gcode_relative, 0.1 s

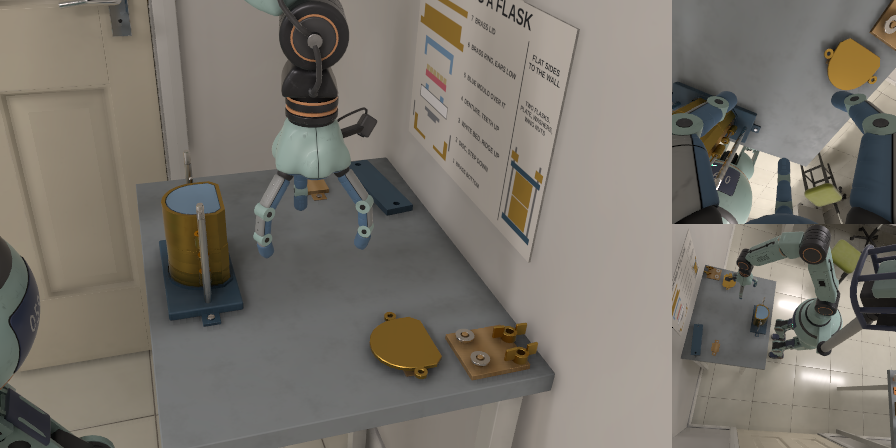R 422 -73 142, -1 1 -100, -6 -100 -1, 116, tips 0 -66 147, 57 33 146, -57 33 146. Base. Camera 245 -788 605, 24 82 -53, 96 -27 3

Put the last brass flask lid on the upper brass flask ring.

G91 G1 X17.1 Y-15.4 Z-13.5 A0.0 B0.1 C-4.1 S116.5
